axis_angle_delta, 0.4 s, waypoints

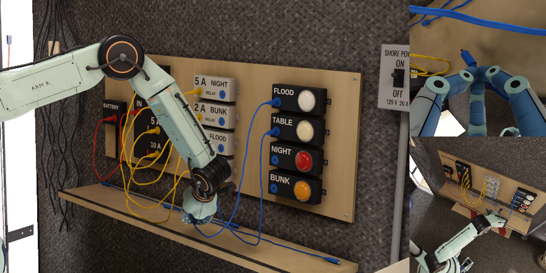R 570 18 49, 24 70 -67, -38 -57 -73, 0, tips 0 -7 148, 7 3 149, -7 3 150. Base. Camera -320 -1475 583, 52 84 -18, 85 -52 2

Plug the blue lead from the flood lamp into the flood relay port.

position: -4.7 0.2 3.1; rotation: 0.23 0.05 -0.97 8.9; gripper: 5.4; thumb: 0.0 3.8 -3.2; index: -4.4 -2.4 -5.0; middle: 4.5 -2.6 -5.3
base: 0.0 0.0 0.0
